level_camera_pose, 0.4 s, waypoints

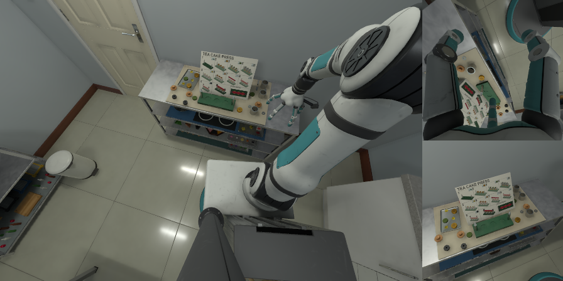R 379 620 447, 0 100 0, -100 0 8, 156, tips 0 -86 147, 81 -27 147, 51 70 147, -51 70 147, -81 -27 147. Base. Camera 962, 0 91 40, 100 0 0
R595655362500600500400500508156t500500500i500500500m500500500r500500500l500500500 B500500500

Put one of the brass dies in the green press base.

R588652377500600500400500506127t500512500i484506500m490486500r510486500l516506500
